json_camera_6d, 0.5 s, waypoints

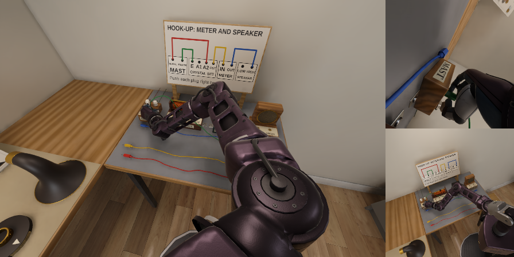R -201 -97 748, 10 -56 83, -99 -14 2, 7, tips 12 25 90, 15 53 92, 5 37 53, -9 36 47, -19 35 43. Base. Head -46 49. Camera 556, 0 -66 -75
{"arm": {"position": [-0.201, -0.097, 0.748], "rotation": [-0.105, 0.819, 0.563, -0.990, -0.142, 0.021], "gripper": 0.007, "thumb": [0.012, 0.025, 0.090], "index": [0.015, 0.053, 0.092], "middle": [0.005, 0.037, 0.053], "ring": [-0.009, 0.036, 0.047], "little": [-0.019, 0.035, 0.043]}, "base": [0.000, 0.000, 0.000], "head": [-0.799, 0.850]}

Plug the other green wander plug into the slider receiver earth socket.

{"arm": {"position": [-0.202, -0.097, 0.744], "rotation": [-0.107, 0.819, 0.564, -0.990, -0.143, 0.020], "gripper": 0.013, "thumb": [0.014, 0.021, 0.090], "index": [0.015, 0.058, 0.092], "middle": [0.005, 0.036, 0.061], "ring": [-0.009, 0.035, 0.054], "little": [-0.018, 0.033, 0.048]}, "base": [0.000, 0.000, 0.000], "head": [-0.799, 0.850]}
